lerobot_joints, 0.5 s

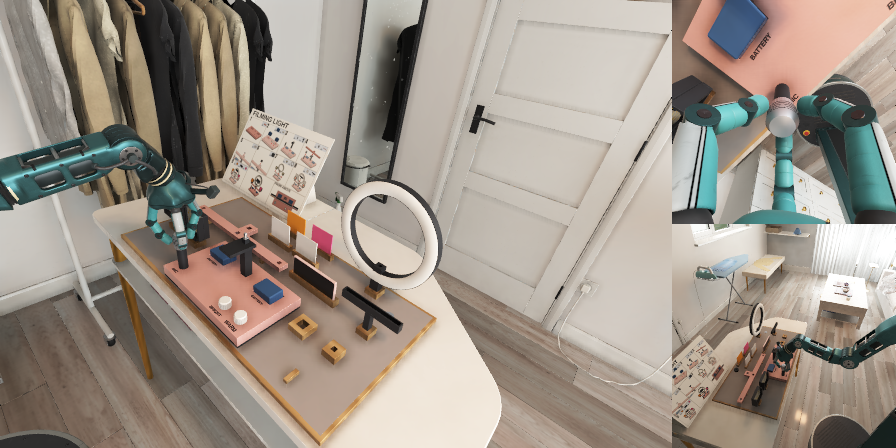R joints -32 20 82 10 -61 159, 488 267 125, 6 -2 -100, -64 -77 -2, 34, tips 0 -26 152, 20 12 152, -22 13 152. Torso joints 811. Base. Camera 672 -444 595, 21 84 -51, 98 -18 11
{"j1.pos": -32.1, "j2.pos": 19.6, "j3.pos": 81.9, "j4.pos": 10.3, "j5.pos": -61.3, "j6.pos": 158.9, "grip.pos": 23, "thumb_x.pos": 0.0, "thumb_y.pos": -25.8, "thumb_z.pos": 152.3, "index_x.pos": 20.4, "index_y.pos": 11.8, "index_z.pos": 152.0, "middle_x.pos": -22.4, "middle_y.pos": 12.9, "middle_z.pos": 152.3, "t1.pos": 811.0, "forward.pos": 0.0, "left.pos": 0.0, "turn_left.pos": 0.0}

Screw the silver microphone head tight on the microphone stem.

{"j1.pos": -30.3, "j2.pos": 21.6, "j3.pos": 78.8, "j4.pos": 15.4, "j5.pos": -63.2, "j6.pos": 155.7, "grip.pos": 25, "thumb_x.pos": 0.0, "thumb_y.pos": -26.9, "thumb_z.pos": 152.3, "index_x.pos": 23.6, "index_y.pos": 12.9, "index_z.pos": 152.0, "middle_x.pos": -23.0, "middle_y.pos": 13.1, "middle_z.pos": 152.3, "t1.pos": 811.0, "forward.pos": -0.1, "left.pos": 0.0, "turn_left.pos": 0.0}
